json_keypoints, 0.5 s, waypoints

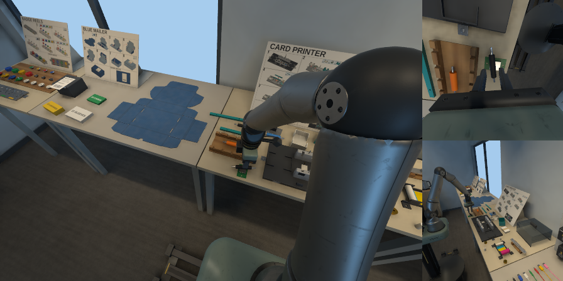R 418 179 63, 0 0 -100, -96 -27 0, 28. Base. Head 20 51. Camera 5 176 671, 60 21 -77, 34 -94 0
{"arm": {"points": [417.7, 179.6, 183.0, 440.7, 185.8, 63.0, 394.5, 173.1, 63.0]}, "base": [0.0, 0.0, 0.000], "head": [0.344, 0.882]}

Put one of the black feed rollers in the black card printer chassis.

{"arm": {"points": [417.3, 180.6, 147.7, 440.4, 186.3, 27.7, 394.2, 173.7, 27.7]}, "base": [0.0, -0.1, 0.000]}
